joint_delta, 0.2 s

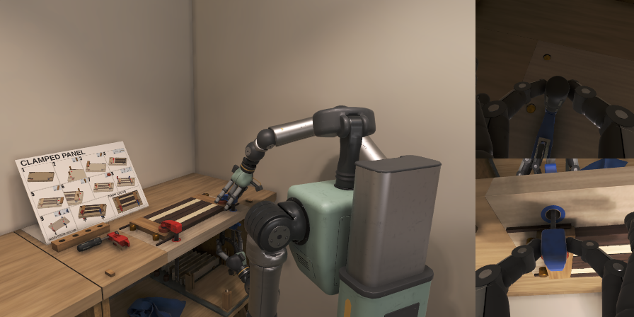R joints 136 -2 -114 92 -51 22 72, 548 136 915, 36 21 -91, -51 86 0, 18, tips 0 -19 144, 23 78 146, 0 16 145, -23 89 140. L joints 6 0 -37 71 67 37 -73, 601 167 702, 78 29 55, -34 94 0, 14, tips 0 19 145, 23 -83 143, 0 -13 145, -23 -81 144. Torso joints 501. Base. Camera -654 650 1413, 89 -39 -24, -40 -92 1

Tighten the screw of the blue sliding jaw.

R498499498499500497501485t500524489i500501499m500466482r500501500 L495495500501509507499486t500484493i500501500m500520490r500503501 B500500500
